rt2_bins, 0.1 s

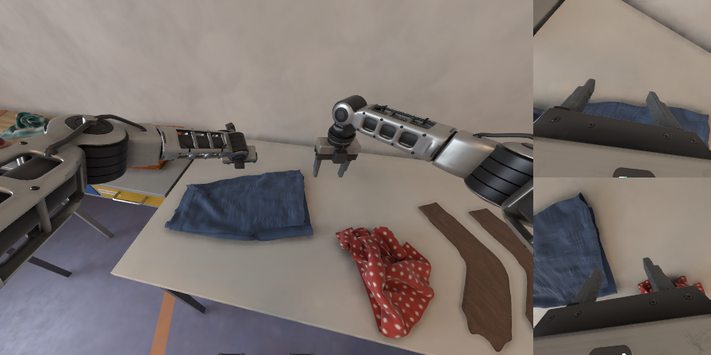R 543 -198 932, 0 0 -100, 0 -100 0, 70. L 658 98 884, 61 6 -79, 9 -100 0, 90. Base. Head 0 46. Camera 121 0 1345, 70 0 -72, 0 -100 0

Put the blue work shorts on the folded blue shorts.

0 128 128 128 128 128 128 92 128 128 128 128 128 128 47 127 128 129 128 128
